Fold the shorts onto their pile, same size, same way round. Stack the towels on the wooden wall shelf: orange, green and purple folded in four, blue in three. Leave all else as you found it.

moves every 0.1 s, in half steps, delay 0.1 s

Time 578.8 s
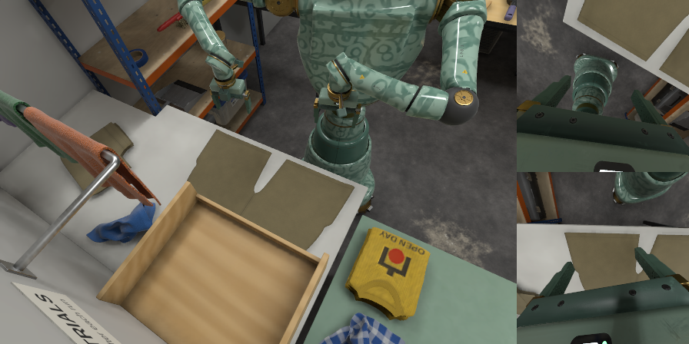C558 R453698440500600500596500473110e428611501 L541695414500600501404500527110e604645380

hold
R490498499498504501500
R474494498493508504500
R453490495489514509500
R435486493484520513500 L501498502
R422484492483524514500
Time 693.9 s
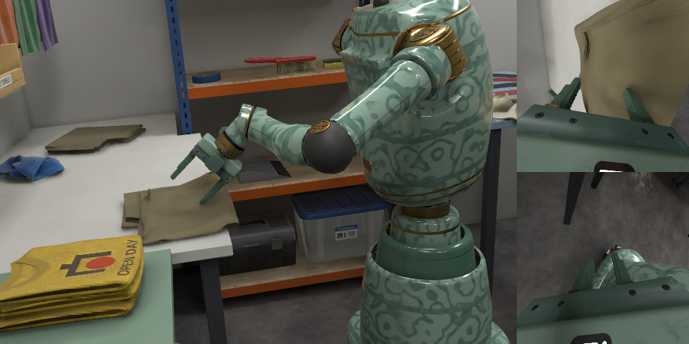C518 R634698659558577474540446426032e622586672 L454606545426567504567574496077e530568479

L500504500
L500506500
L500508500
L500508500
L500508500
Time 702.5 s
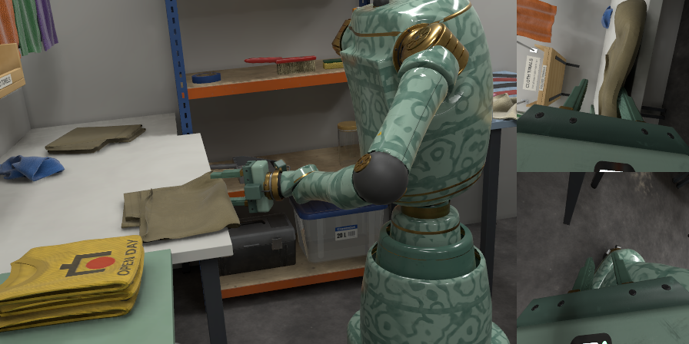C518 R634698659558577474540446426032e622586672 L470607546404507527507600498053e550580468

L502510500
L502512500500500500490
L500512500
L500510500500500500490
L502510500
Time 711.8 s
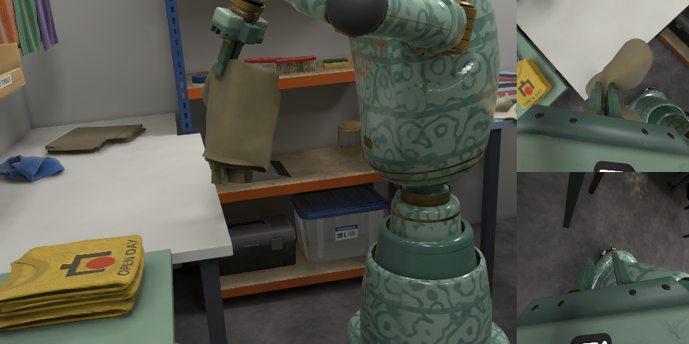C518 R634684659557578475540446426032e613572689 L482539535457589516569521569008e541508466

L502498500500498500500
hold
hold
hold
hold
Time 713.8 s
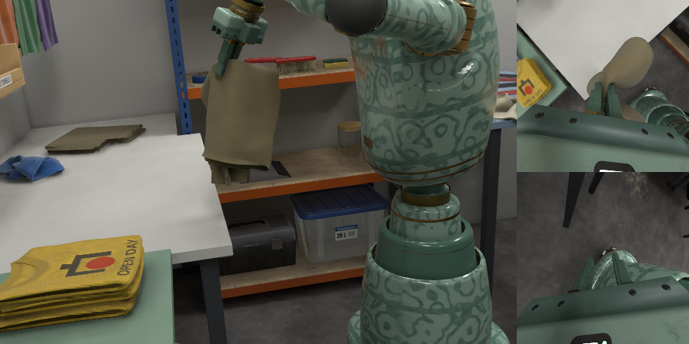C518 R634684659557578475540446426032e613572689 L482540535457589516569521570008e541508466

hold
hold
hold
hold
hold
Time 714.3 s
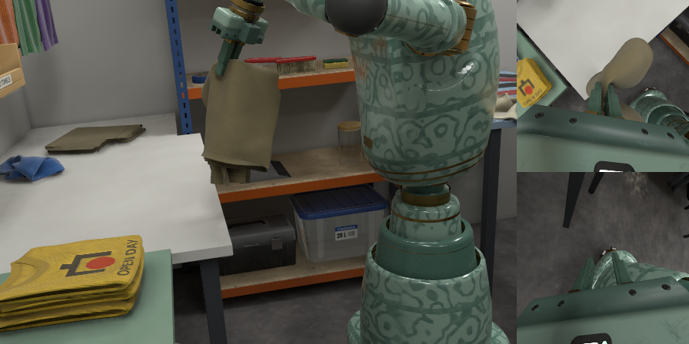C518 R634684659557578475540446426032e613572689 L482540535457589516569521570008e541508466

hold
hold
hold
hold
B501500499
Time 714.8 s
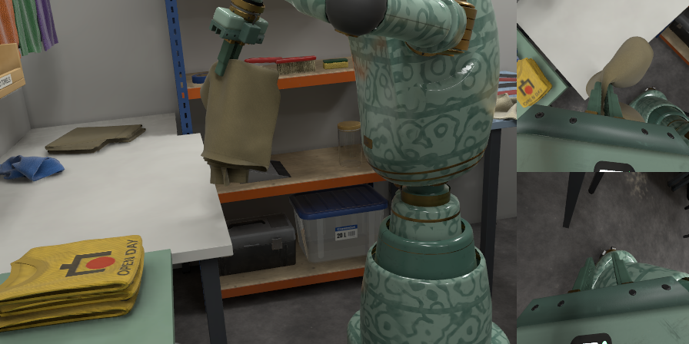C518 R634684659557578475540446426032e613572689 L482540535457589516569521570008e541508466

B503499497
B506498494
B509497492
B511496489
B513495487
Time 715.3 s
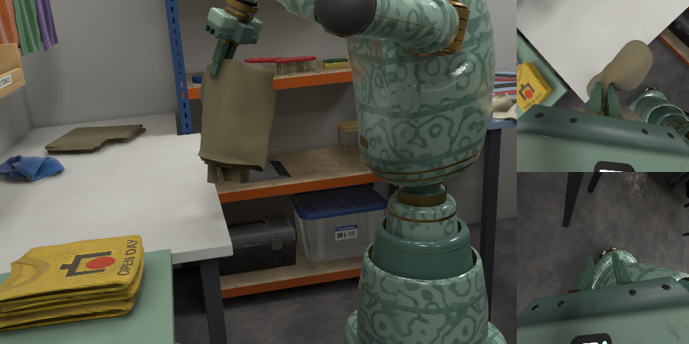C518 R633684658557578474539446425032e612572689 L478539538457589517570521568008e537508467

B515494485
B517494483
B519493481
B521492479
B523491477
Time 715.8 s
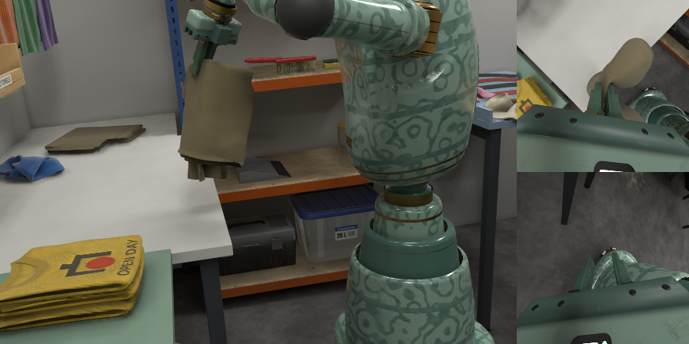C518 R628684658555578470534446423032e610572690 L466539547458589519574521564008e522508473

B525491475
B527490473
B528489472
B530489470
L502496502 B531488469
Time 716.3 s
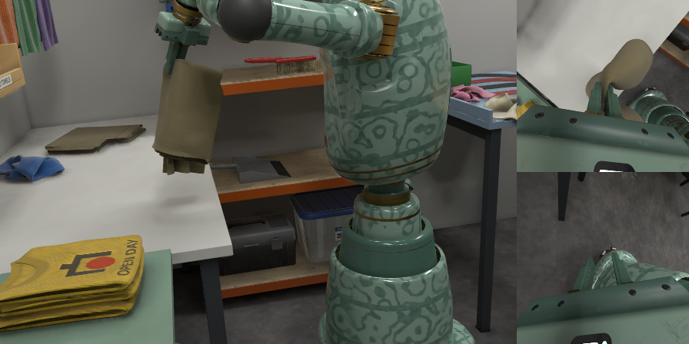C518 R621684659552578465527446420032e605572693 L449540564461589523580521557008e498508484

B533487468
B534487466
B535487465
B535486464
B536486464
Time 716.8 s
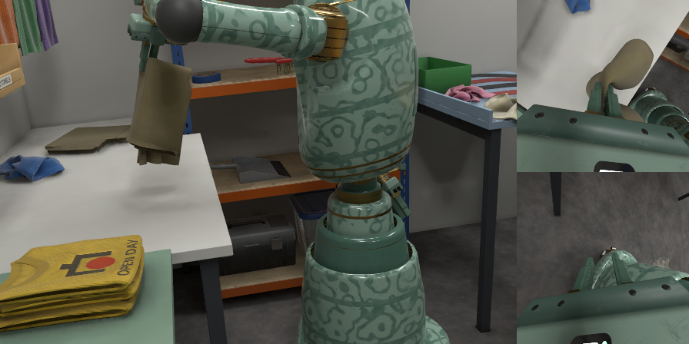C518 R611684661548578459517446417032e600572696 L429539588464589528586521546008e468508502

B537486463
B538485462
B539485462
L502498500500502500500 B539485462
B538485461
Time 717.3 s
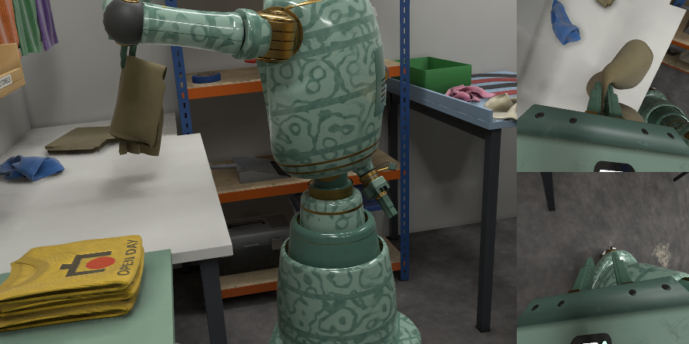C518 R601684664541578453505446416032e595572700 L411539617468589532592521534008e438508526

B538485461
B538485462
B538485463
L500498500 B537485463
B537486463
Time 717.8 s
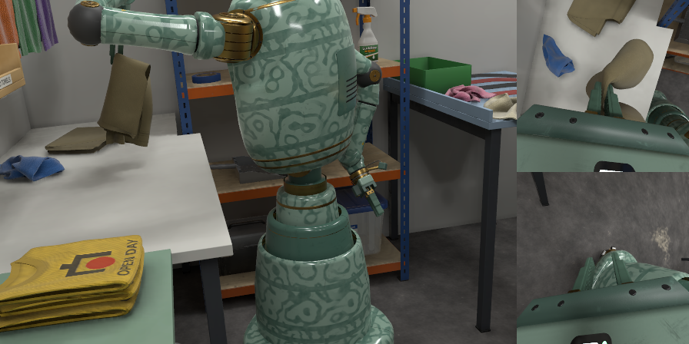C518 R591684669535578447494446416032e591572706 L396539648473589537596521521008e411508555

B536486464
B535487465
B534487466
B533487467
B532488468
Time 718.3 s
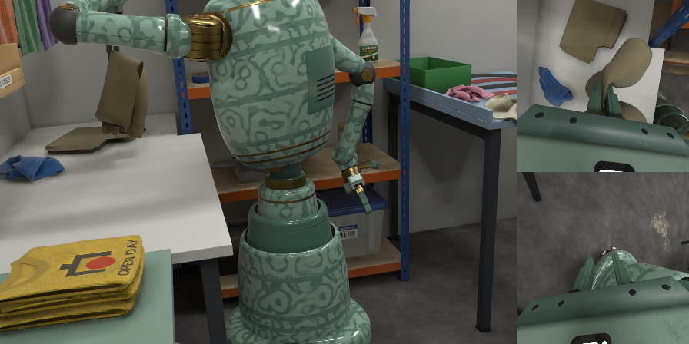C518 R583684675527578443483446418032e587572711 L387539679478589540598521508008e389508585

B530489470
B528489471
B527489473
B526490475
B524491477
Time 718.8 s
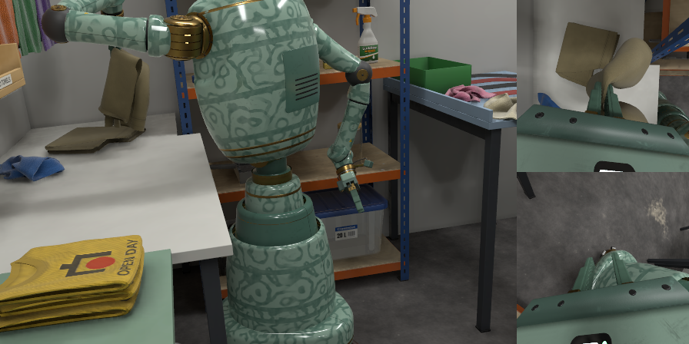C518 R577684681521578441474446420032e584572717 L382539708483589542598521497008e372508617

B521492478
B519493480
B517494482
B516495485
B514495487
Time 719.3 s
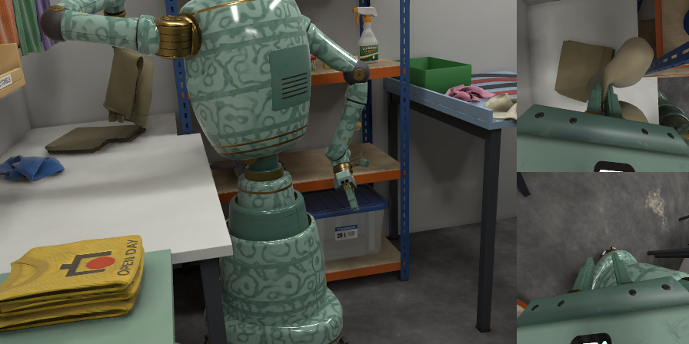C518 R573684684517578439468446422032e583572720 L381539724485589543597521491008e366508632

B511496489
B508497491
B506498494
B504498497
hold
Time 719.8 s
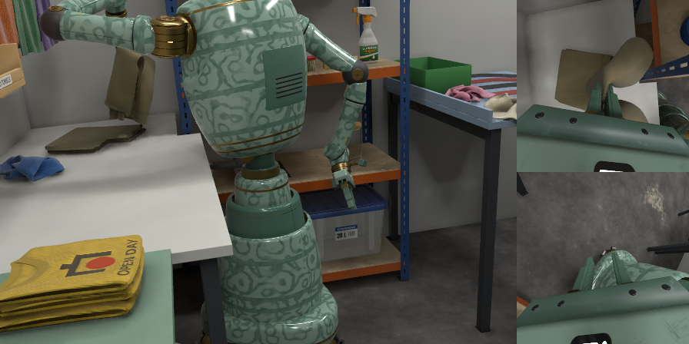C518 R571684686515578439466446423032e583572721 L381539732487589544597521487008e362508642

hold
hold
hold
hold
hold
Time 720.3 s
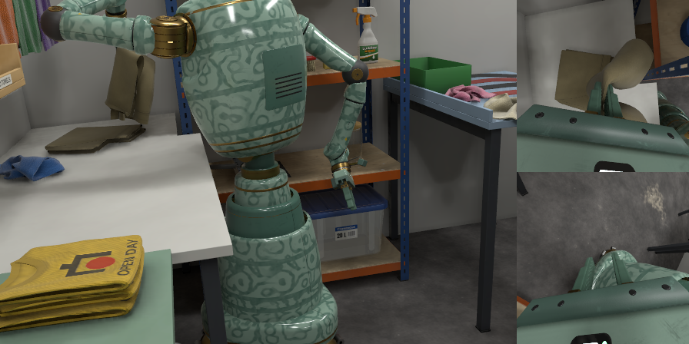C518 R571684686515578439466446423032e583572722 L381539732487589544597521487008e362508643

hold
hold
hold
hold
hold
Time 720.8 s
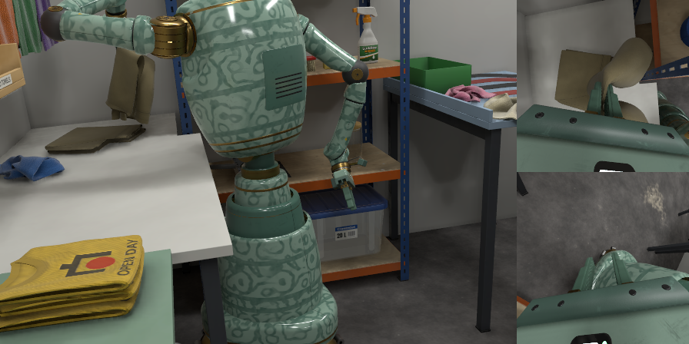C518 R571684686515578439466446423032e583572722 L381539732487589544597521487008e362508643

hold
hold
hold
hold
hold
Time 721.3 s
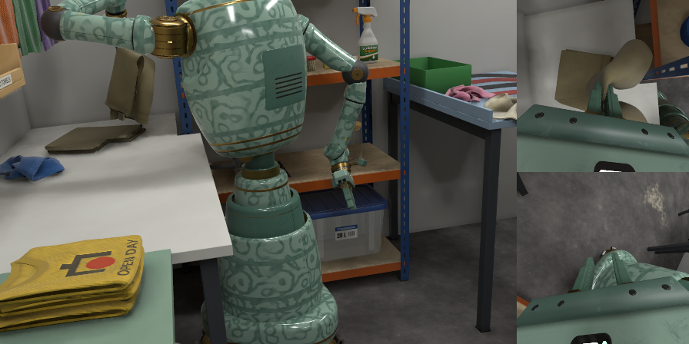C518 R571684686515578439466446423032e583572722 L381539732487589544597521487008e362508643

hold
hold
hold
hold
hold
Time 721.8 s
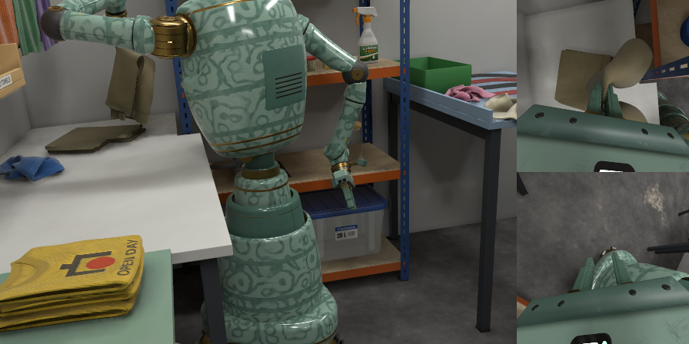C518 R571684686515578439466446423032e583572722 L381539732487589544597521487008e362508643

hold
hold
hold
hold
hold
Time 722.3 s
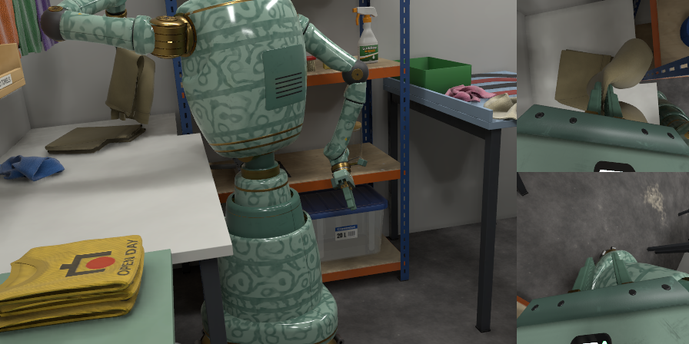C518 R571684686515578439466446423032e583572722 L381539732487589544597521487008e362508643

hold
L509500495
L517504492500500498500
L526508487500500496500
L530512483499500494500
L532516483499500494500
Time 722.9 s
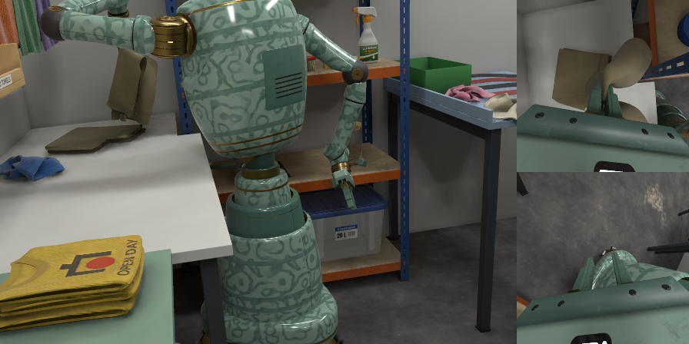C518 R571684686515578439466446423032e583572722 L384541731488589544597519488008e362508642

L532520485499500494500
L528528487501500494500
L523532490501500494500
L517536494499502494500
L512536497498502496500
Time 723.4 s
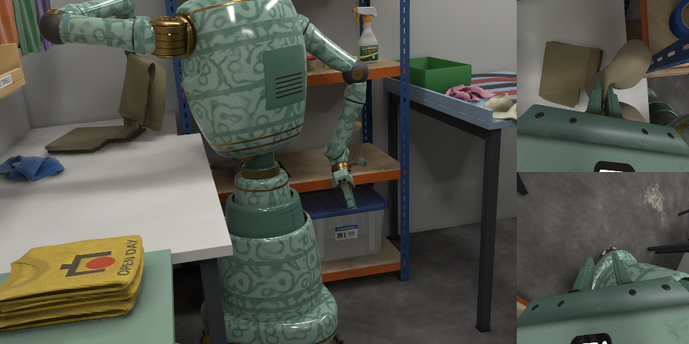C518 R571684686515578439466446423032e583572722 L391547727492590543598514488008e361511641

L510538497498500496500
L506538497500500496500
L500534498500500496500
L492528501500500496500
L477518506
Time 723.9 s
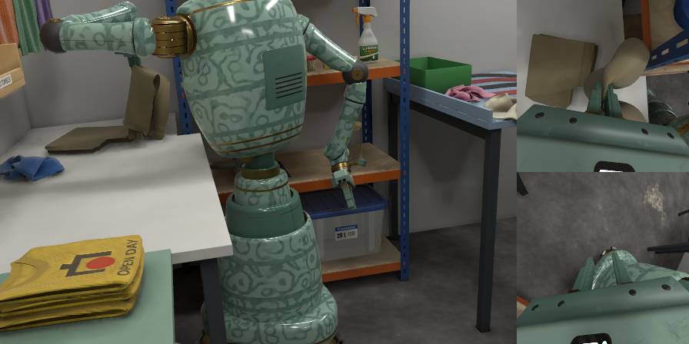C518 R571684686515578439466446423032e583572722 L393557726496590543599511488007e360517640

L467510509
L463504510
L461502510
L461504510
L461506510500500502500
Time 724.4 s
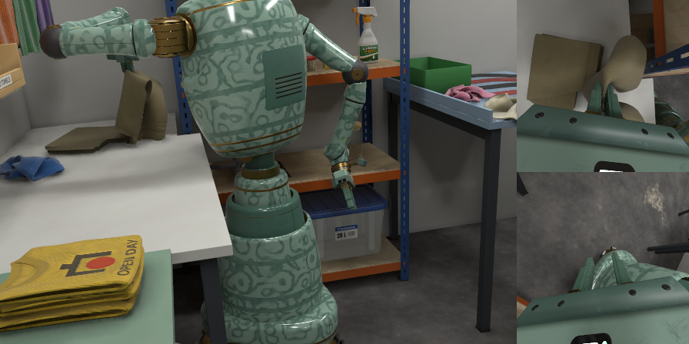C518 R571684686515578439466446423032e583572722 L385561729496590543599510488007e360520639

L461506510500500504500
L461506510502500504500
L463508508502500504500
L461510508501500506500
L463512506
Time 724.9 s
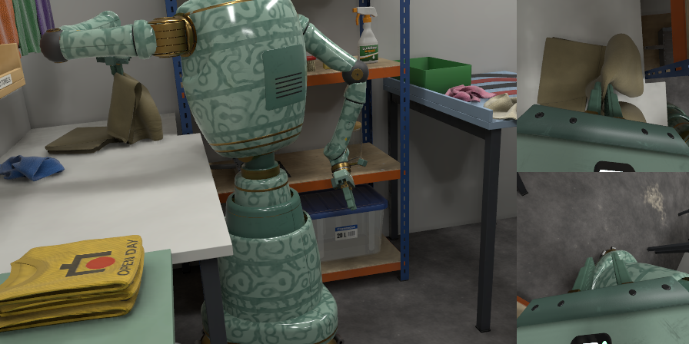C518 R571684686515578439466446423032e583572722 L374563732494590543599512488007e360523638

L463514506499500506500
L463516504501500506500
L465520504501500506500
L466522502501500506500
L468524503499500506500
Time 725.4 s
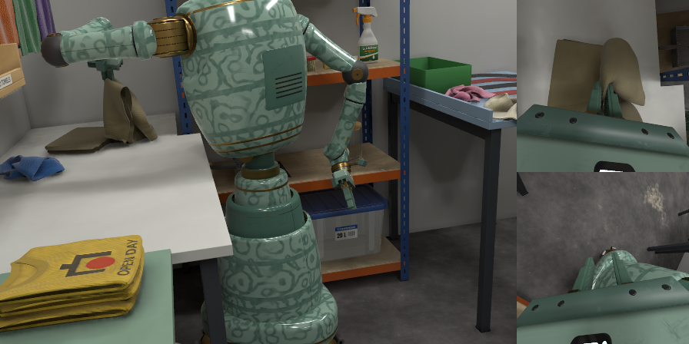C518 R571684686515578439466446423032e583572722 L365567733490589544598517488008e360526638

L468524503499500506500
L470524503501502506500
L470526503501502506500
L470526503501500506500
L472526503501500508500
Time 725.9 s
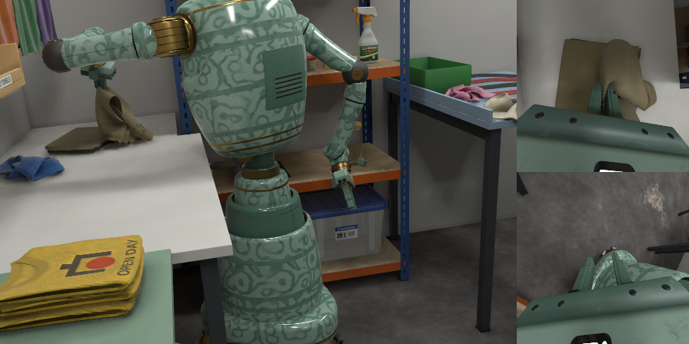C518 R571684686515578439466446423032e583572722 L356574734485589544597522487008e360530638

L472526501501500508500
L474530501499500506500
L474530501499500506500
L474532501501500506500
L476530502501500506500
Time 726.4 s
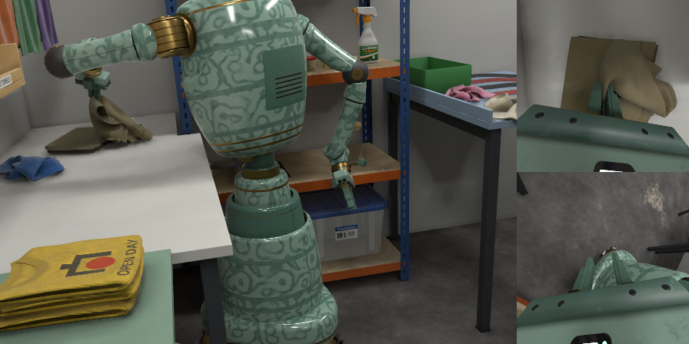C518 R571684686515578439466446423032e583572722 L349582735480588544595527488007e361534639

L482524500501500506500
L488516501
L494508499
L498504500500500502500
hold
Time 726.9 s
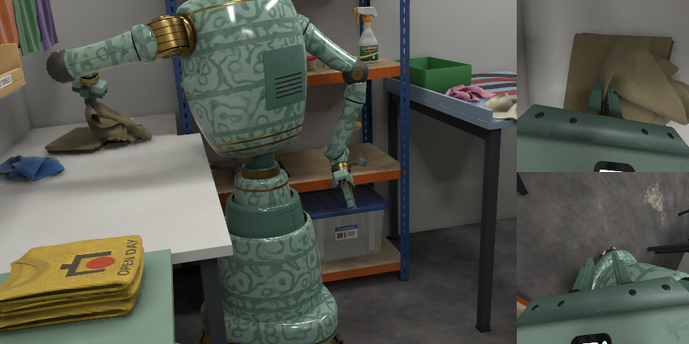C518 R571684686515578439466446423032e583572722 L344588736477586545594531488007e361538639

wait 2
L500498498
hold
L496502500
L492508499498500498500
L486518501499500494500
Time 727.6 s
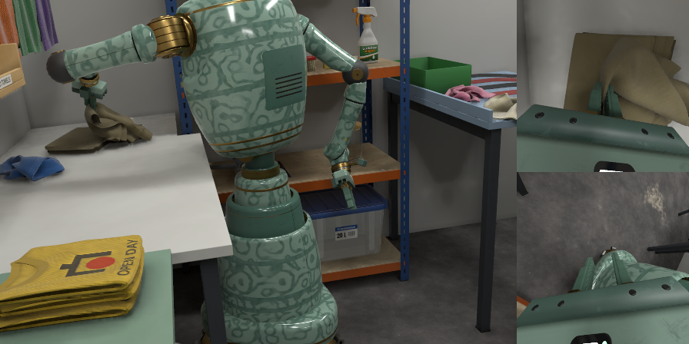C518 R571684686515578439466446423032e583572722 L344589736477586545594531488007e361538639

L482522500499500492500
L480524500499500490500
L478524500499500490500
L476524500499500492500
L476522500499500492500
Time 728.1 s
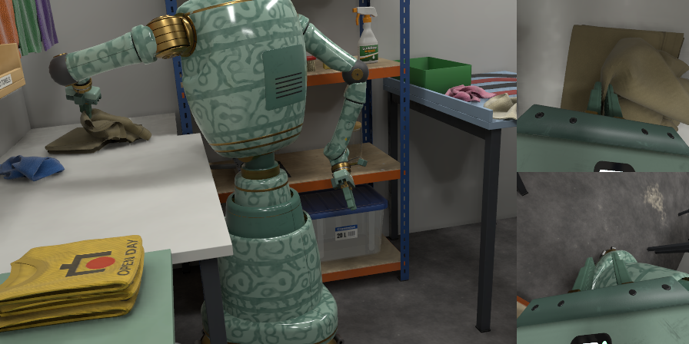C518 R571684686515578439466446423032e583572722 L339595736484589543597523488007e362540641

L476520500499500492500
L474520499499500490500
L474520501499502490500
L474520501499500488500
L474518501499500488500
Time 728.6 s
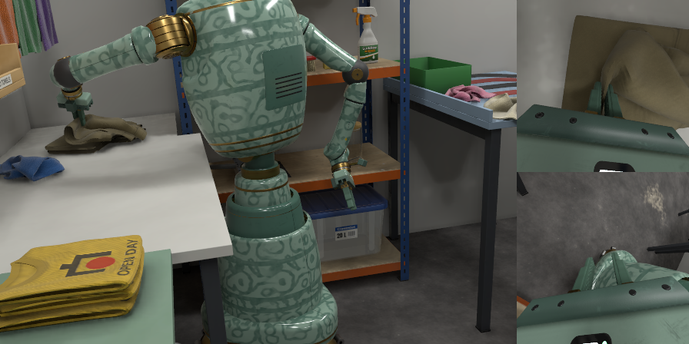C518 R571684686515578439466446423032e583572722 L332600736493590543598514487008e363543645

L472516501499500488500
L472516501499500486500
L474516501499500486500
L478512502499500490500
L482510502499500492500
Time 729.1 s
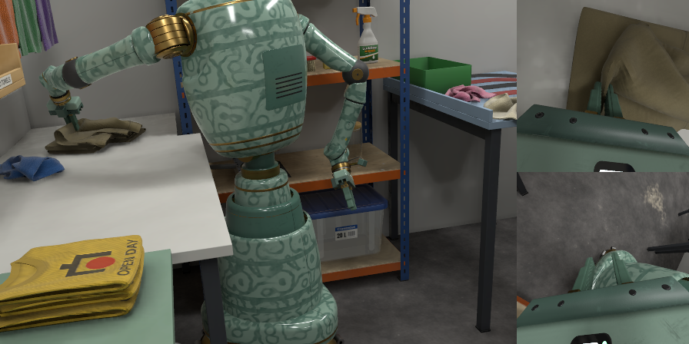C518 R571684686515578439466446423032e583572722 L325604737505591542599500487008e365545655

hold
L492508499
L494506497
hold
hold
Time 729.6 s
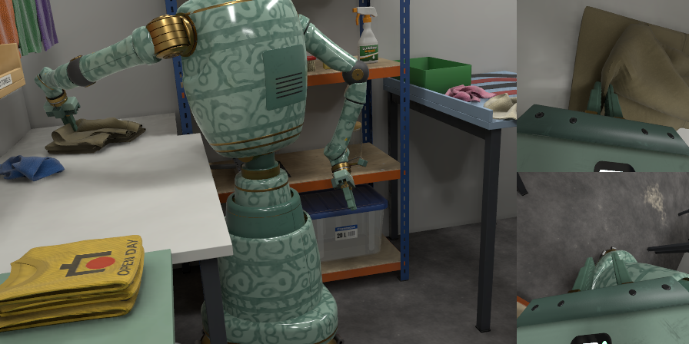C518 R572684686515578439466446423032e583572722 L324605737508590542599497487008e367544661

hold
L492504499499498506500
L490502499499498508515
L486500499499500512500
L486496503501500514513
L482490502502500516500
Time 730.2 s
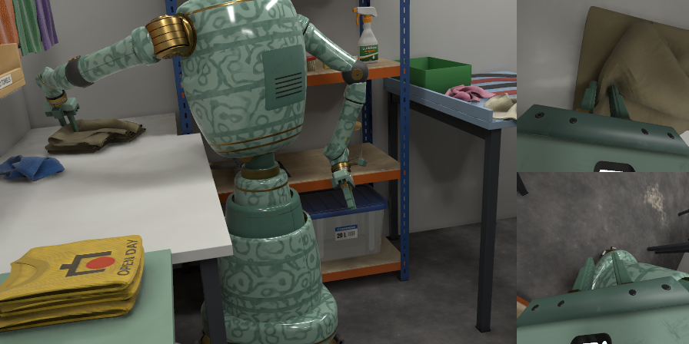C518 R571684686515578439466446423032e583572722 L322605737503591541599502488035e367544660

L480490502502500518505
L472492503502500520500
L468492503502500522504
L468492503502500522500
L466492502502500524500
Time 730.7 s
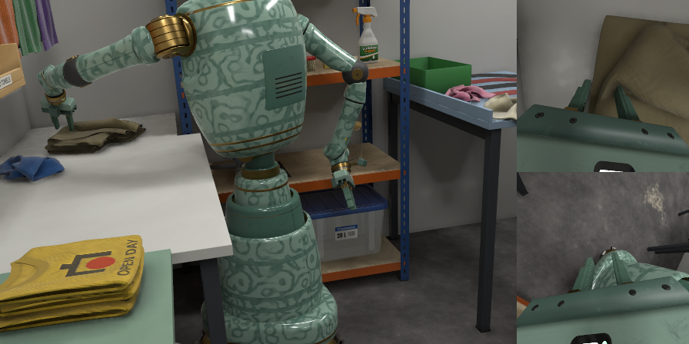C518 R571684686515578439466446423032e583572722 L315603738487589543597520488044e366544657

L466492502502500524500
L468490503502500522503
L480482500502500516500
L494470497501500512503e490482479
L505458492
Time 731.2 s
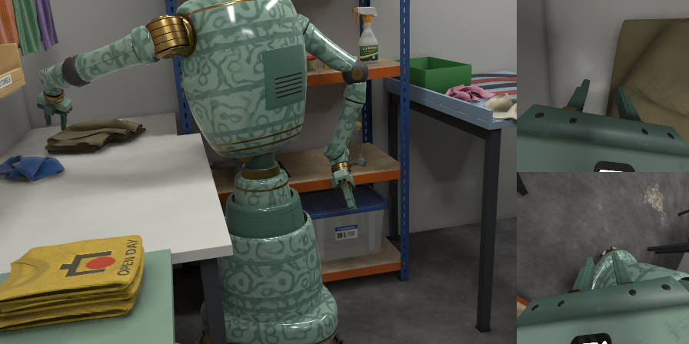C518 R571684686515578439466446423032e583572722 L308600738472585544592537488050e365543656

L513450491500500502504
L517450490
L521450490500500500510
L529456489494500495500
L537462490491502489509
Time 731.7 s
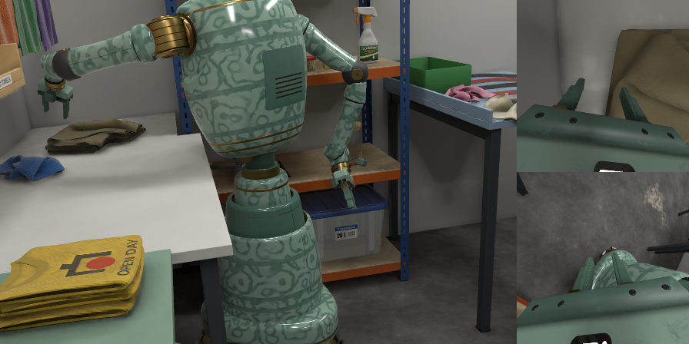C518 R571684686515578439466446423032e583572722 L313586736471585543592538488064e362536647

L543468490487504487500
L547472493487504487508
L553476493487502487500
L555480494489502487508
L555484496489502489500
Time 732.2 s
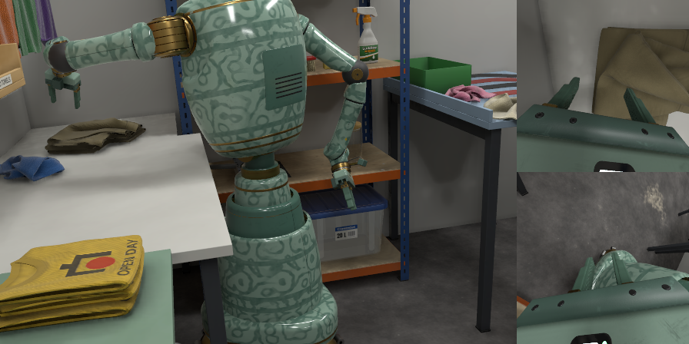C518 R571684686515578439466446423032e583572722 L325579733481592535595526482089e361531646

L555488496489502489506
L557492498489504489500
L555494498491504491504
L546496499493502493500
L534498500495500493500e500488502
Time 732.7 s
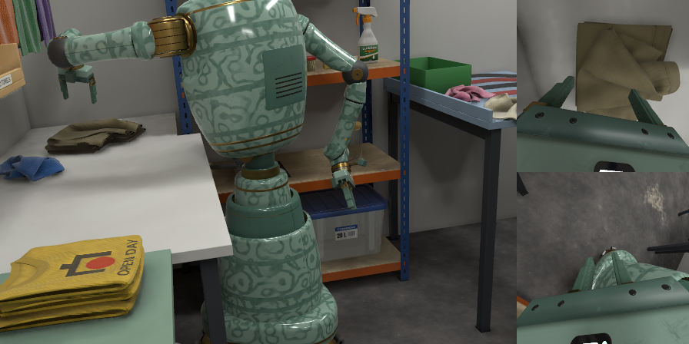C518 R571684686515578439466446423032e583572722 L338577733489595528596517479099e361528647

L518500500
hold
hold
hold
hold
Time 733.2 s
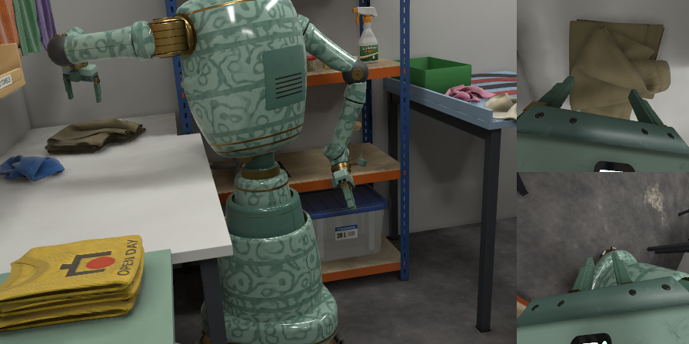C518 R571684686515578439466446423032e583572722 L341577732491596526597515478099e361527647

hold
hold
hold
hold
hold
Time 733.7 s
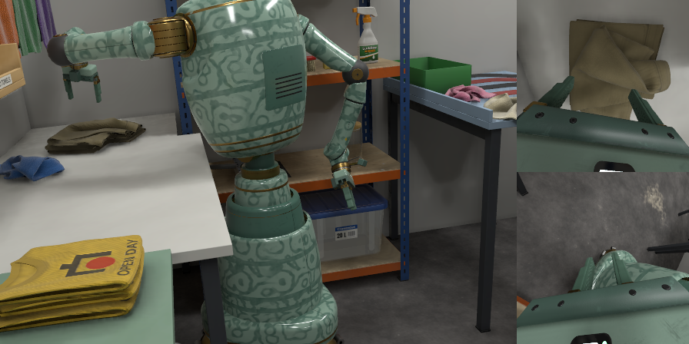C518 R571684686515578439466446423032e583572722 L341577732491596526597515478099e361527647

hold
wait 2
L511506491500498498500
L520514482503496494497
L529526471503494490500
L536536464505492486500
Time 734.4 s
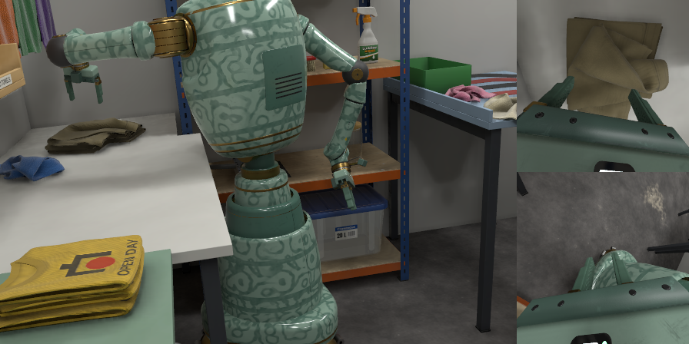C518 R571684686515578439466446423032e583572722 L343579731492596526597513480096e360528645

L538546464506490484500
L536550466506488484497
L531556473503490488500
L527560477503494490500
L524562482
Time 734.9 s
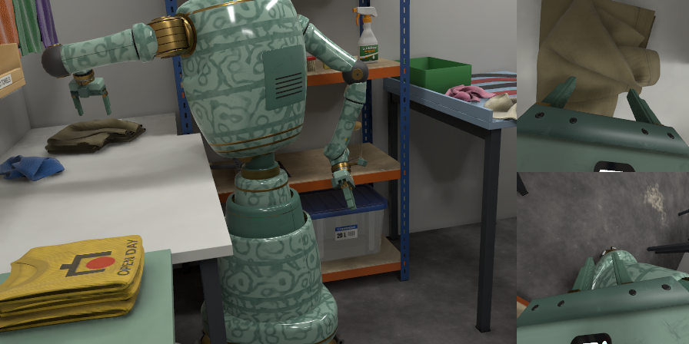C518 R571684686515578439466446423032e583572722 L353593722502595530599501490093e361535633

L518562484
L513552491
L509538495
L504518498
L502506498
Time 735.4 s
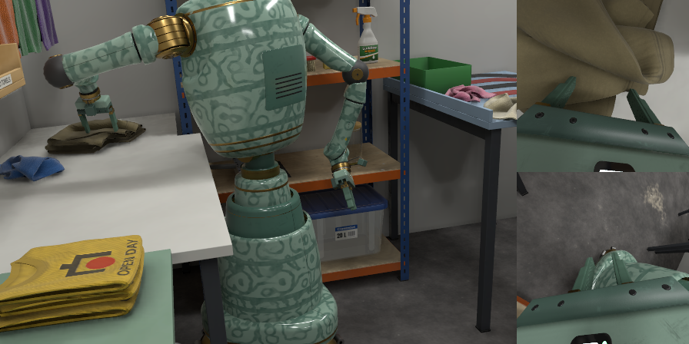C518 R571684686515578439466446423032e583572722 L356605719503595531599500490093e362541631

hold
hold
L499494506504498502500
L501490514507498507500
L502490522509500509500
L503492530509500509500
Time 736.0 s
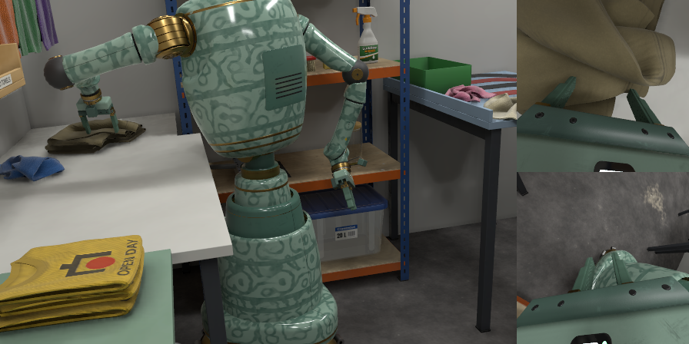C518 R571684686515578439466446423032e583572722 L356605720501594533600502491093e362541631

L505496533
L505500533504500502500
L503500532
L503500532
L505500533
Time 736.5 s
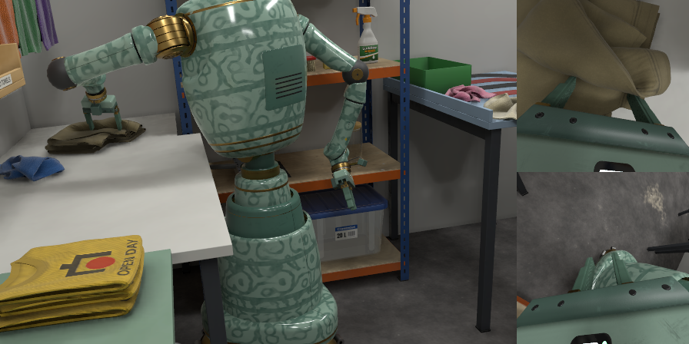C518 R571684686515578439466446423032e583572722 L357605728497593538599507491093e362542636

L503500532
L503500532
L503500532
L503500532
L503500532e504494535
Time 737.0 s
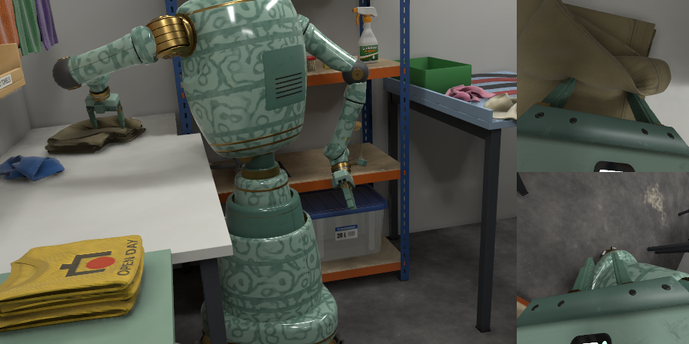C518 R571684686515578439466446423032e583572722 L358605737497593538599507491093e363543645

L503500532
L501500532
L501500532
L500498534
L503498532500500500500
